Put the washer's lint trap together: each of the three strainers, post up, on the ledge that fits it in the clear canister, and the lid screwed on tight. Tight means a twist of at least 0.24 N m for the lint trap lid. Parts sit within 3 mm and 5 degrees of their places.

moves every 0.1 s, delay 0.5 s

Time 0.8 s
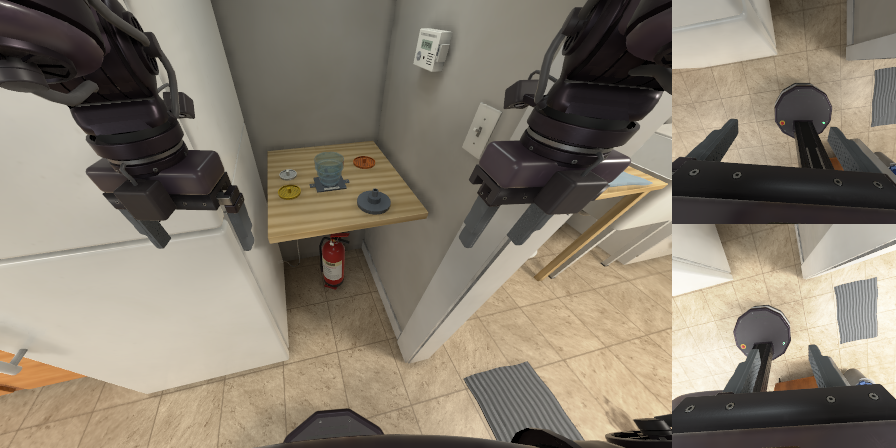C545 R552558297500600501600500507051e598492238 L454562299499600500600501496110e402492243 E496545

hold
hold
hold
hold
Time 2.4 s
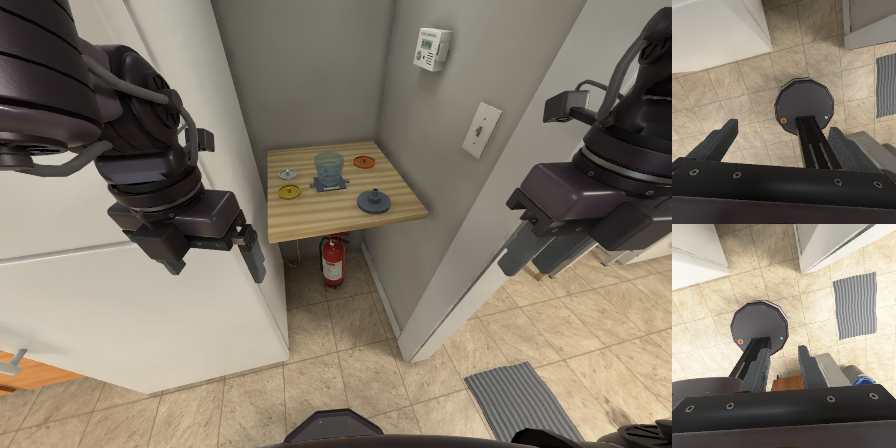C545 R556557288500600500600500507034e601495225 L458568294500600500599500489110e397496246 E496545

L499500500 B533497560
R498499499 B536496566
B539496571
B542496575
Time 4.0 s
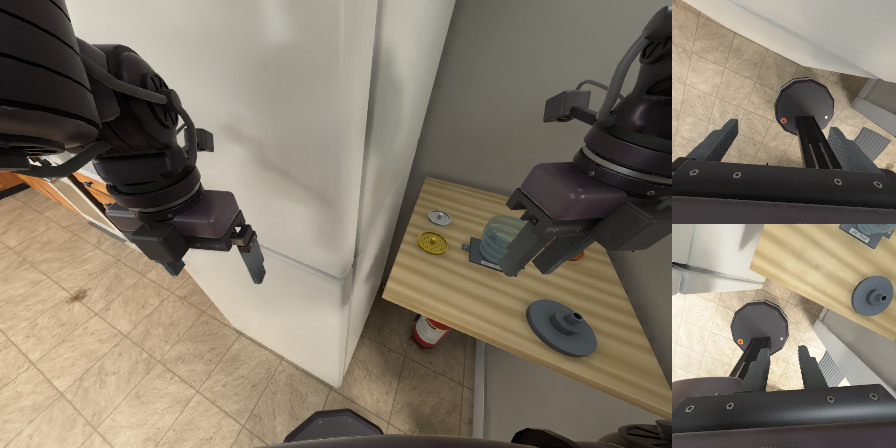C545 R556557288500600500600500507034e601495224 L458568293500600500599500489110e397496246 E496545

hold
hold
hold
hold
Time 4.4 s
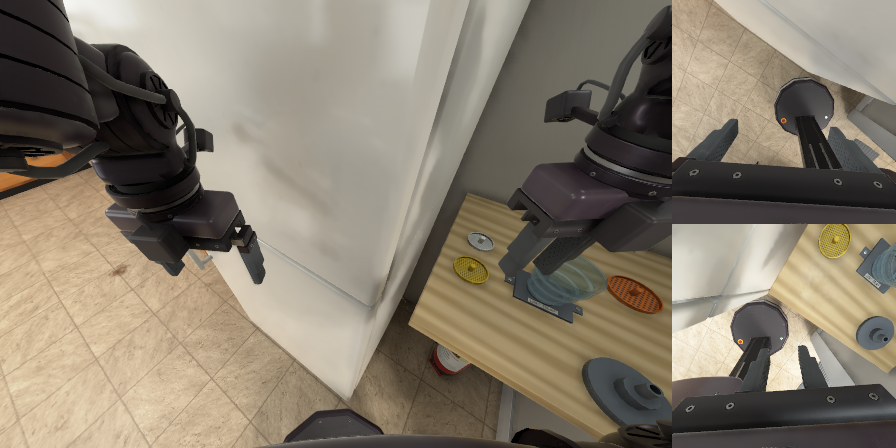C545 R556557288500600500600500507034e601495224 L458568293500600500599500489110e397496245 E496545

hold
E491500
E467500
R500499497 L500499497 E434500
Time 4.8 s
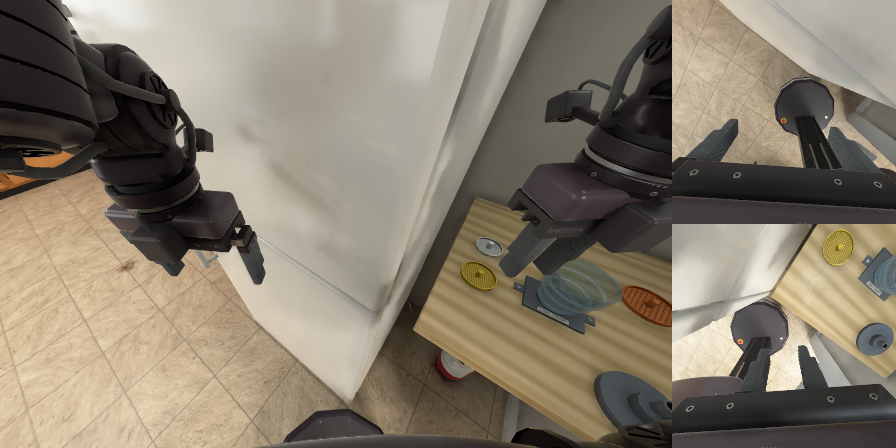C545 R556557288500600500600500507034e601496224 L458568293500600500599500489110e397496246 E496545

E402500
E379500
E371500
E378500
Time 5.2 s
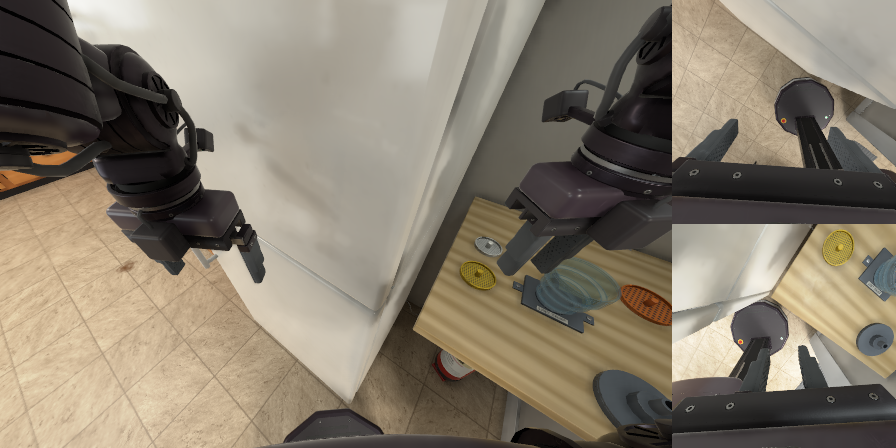C545 R555557289500600500600500508034e601495225 L457568293500600500600500490110e397496245 E496545

E400500
E434500
hold
hold
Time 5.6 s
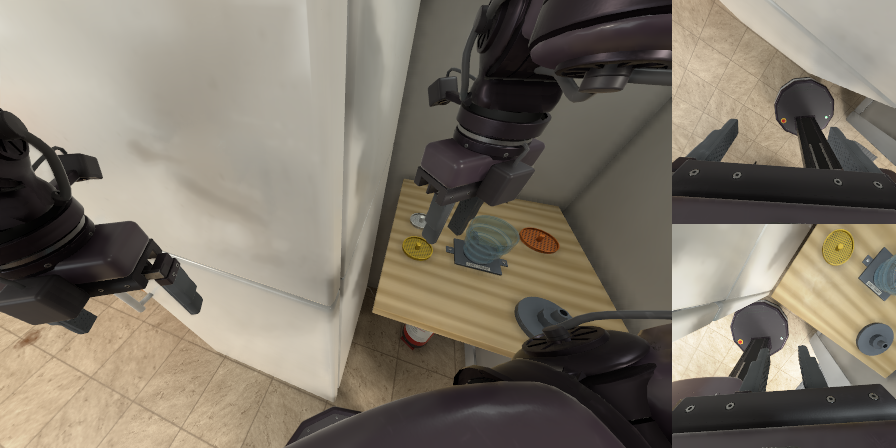C545 R530557305500600500590500543034e595495262 L437568274500600500597500526110e398496208 E475545

hold
hold
hold
hold
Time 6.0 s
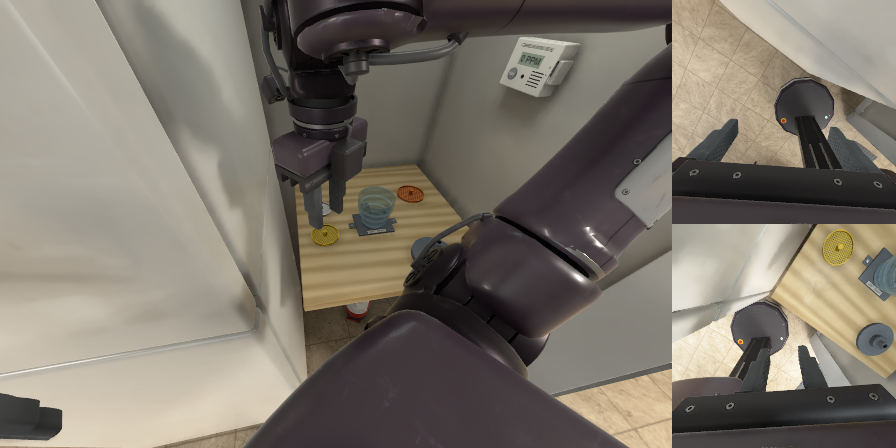C545 R493557311500600500562500579034e571495301 L424568242500600500575500567110e418496165 E448545

R499504507
R498510517
R495517529
R493522539
R493525544
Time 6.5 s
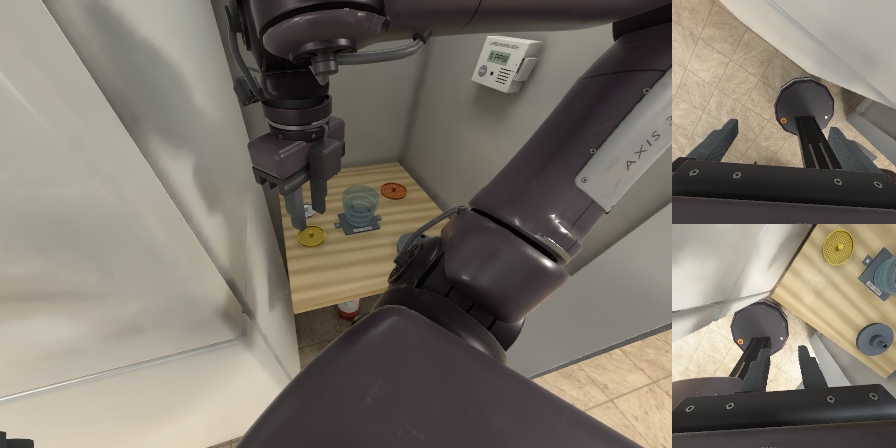C545 R489557310500600500558500581034e567495305 L423568238500600500571500570110e421496161 E446545

R493527546
R492527546
R492526546
R492526546
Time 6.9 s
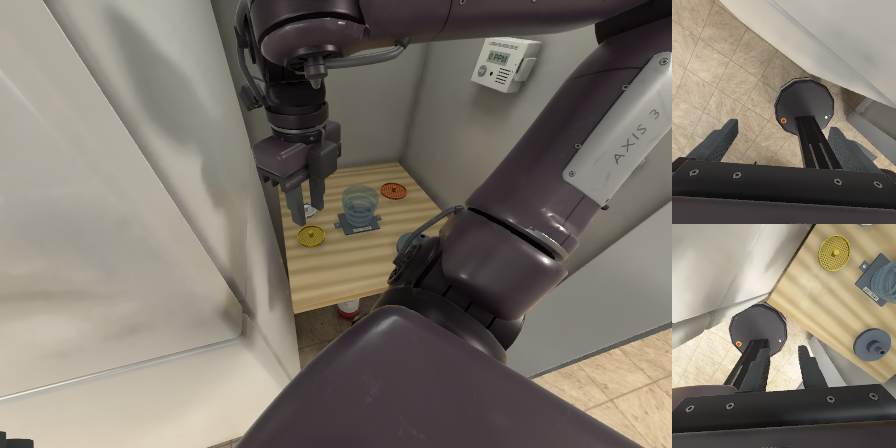C545 R488562318500600500558500581034e565496308 L423568238500600500571500570110e421496162 E446545

R492527546
R492527547e476512526
R491526547e475515526
R491527546e473514523
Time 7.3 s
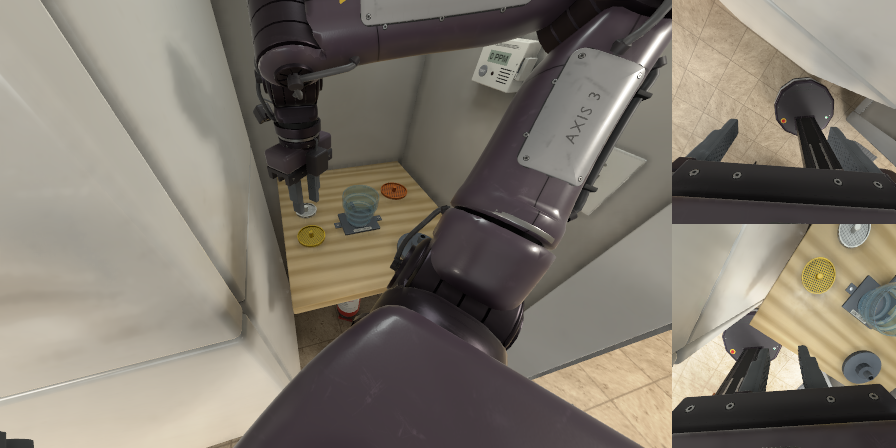C545 R484573338500600499558501581034e558497316 L423568238500600500571500570110e421496161 E446545

R492527546e473519523
R492528545e471521523
R492529543
R492531541
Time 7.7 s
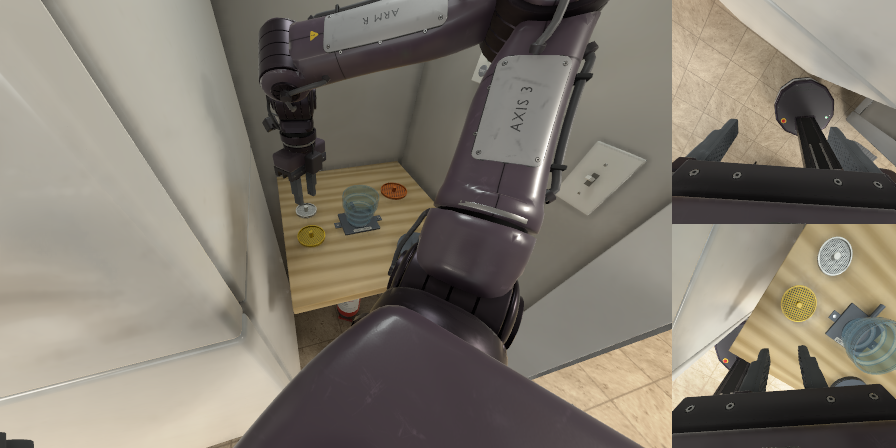C545 R481586359500600499558501581034e548500326 L423568238500600500571500570110e421496161 E446545

R492532537
R493529529
R495526520
R497520510
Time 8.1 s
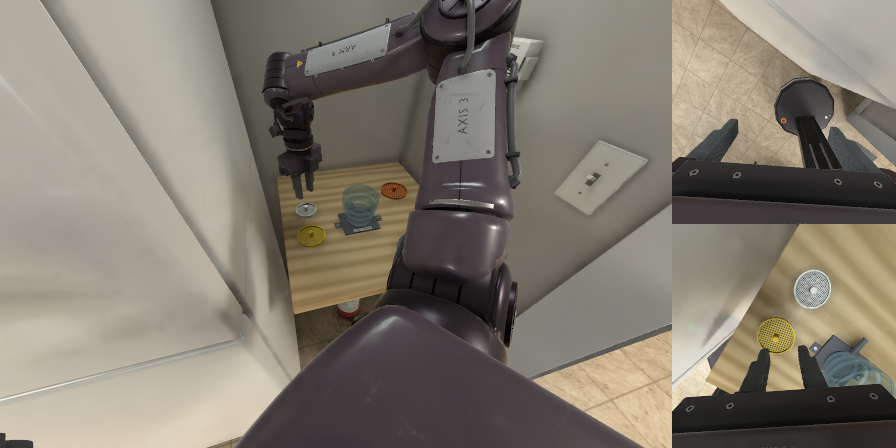C545 R477598379500600499558501581034e536507335 L423568238500600500571500570110e421496161 E446545

R499513504
R500505500
R500501499
hold
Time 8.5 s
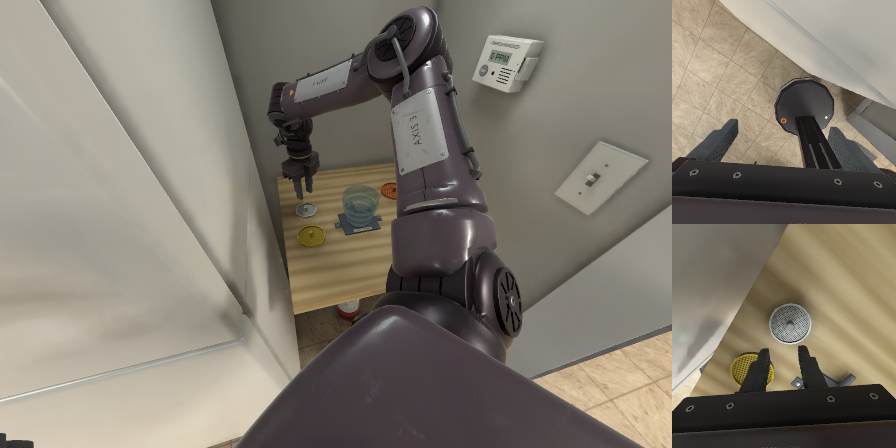C545 R474612395500600499558500581034e524516341 L423568238500600500571500570110e421496160 E446545

hold
hold
hold
R500498498
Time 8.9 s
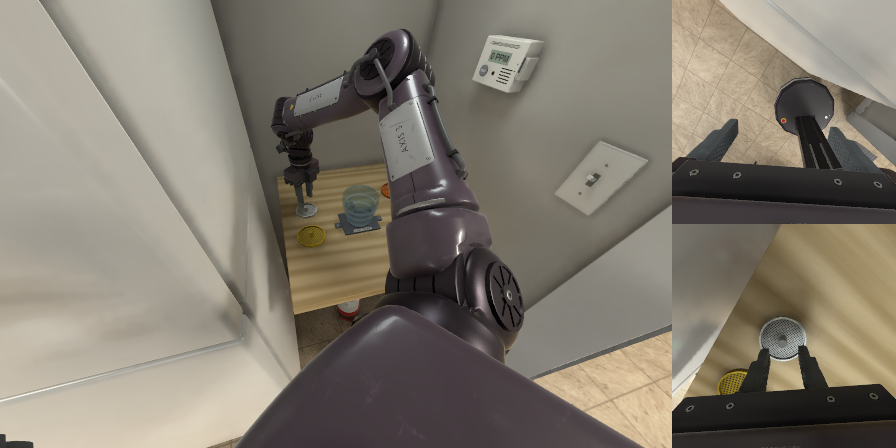C545 R473619399500600500558500581034e521520343 L424568238500600500571500570110e421496160 E446545

R500498497
hold
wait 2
R500506499
R500513498
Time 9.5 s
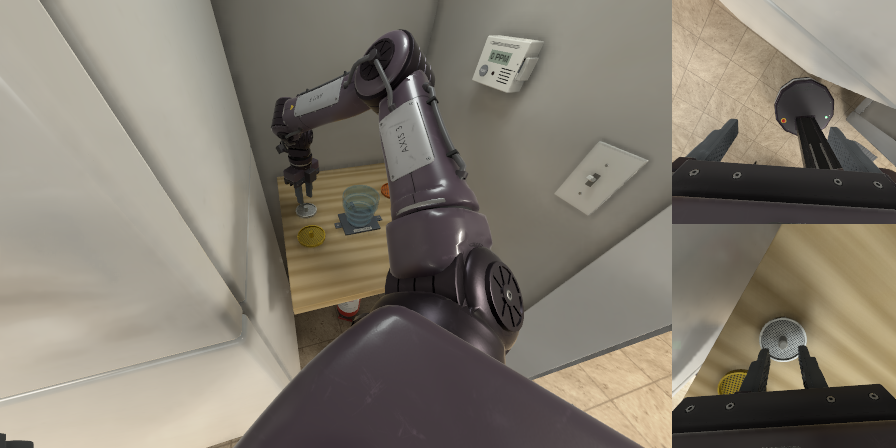C545 R473619399500600500558500581034e521520343 L423568238500600500571500570110e421496160 E446545

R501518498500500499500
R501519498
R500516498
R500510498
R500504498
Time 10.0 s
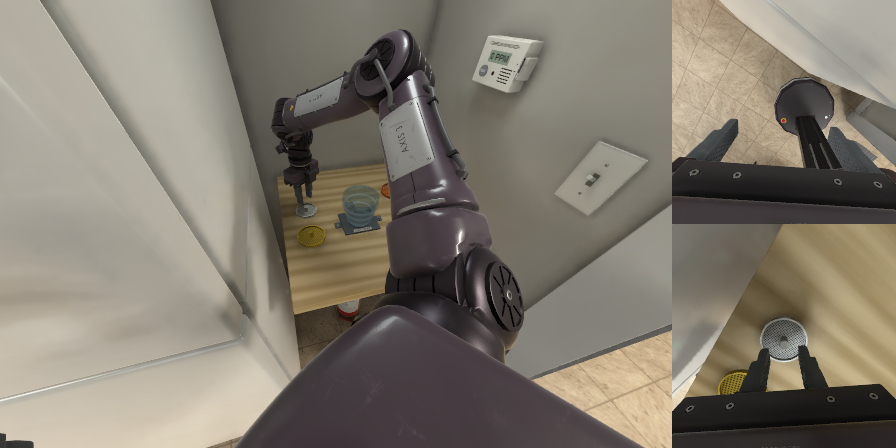C545 R473621399500600500558500581034e521522344 L423568238500600500571500570110e421496160 E446545

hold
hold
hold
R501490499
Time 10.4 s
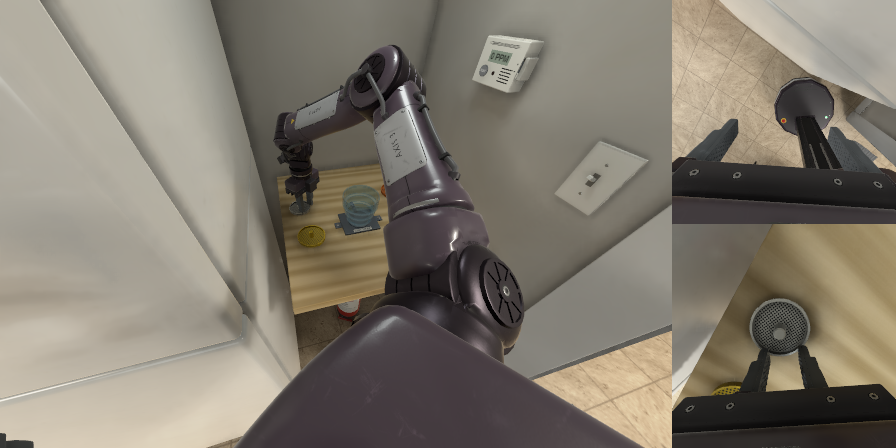C545 R473628398501600500558500581034e519525345 L423568238500600500571500570110e421496160 E446545

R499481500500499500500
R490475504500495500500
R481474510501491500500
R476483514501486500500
